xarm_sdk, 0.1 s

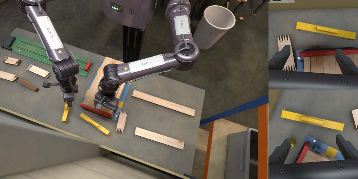R 589 -143 152, 14 -22 -97, -85 -53 0, 92. L 602 69 154, 41 -5 -91, -13 -99 0, 92. Base. Camera 745 232 933, -38 -7 -92, -33 94 6
right.set_servo_cartesian([588.6, -142.5, 151.6, -180.0, -14.8, -58.2])
right.set_gripper_position(710)
left.set_servo_cartesian([601.5, 69.3, 153.5, -179.9, -24.5, -7.4])
left.set_gripper_position(708)
base.move(0.0, 0.0, 0.0)

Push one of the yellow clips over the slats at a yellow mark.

right.set_servo_cartesian([604.1, -155.3, 137.5, -180.0, -14.3, -69.6])
left.set_servo_cartesian([623.3, 38.8, 135.3, -179.8, -25.5, -11.5])
base.move(0.0, 0.2, 0.0)
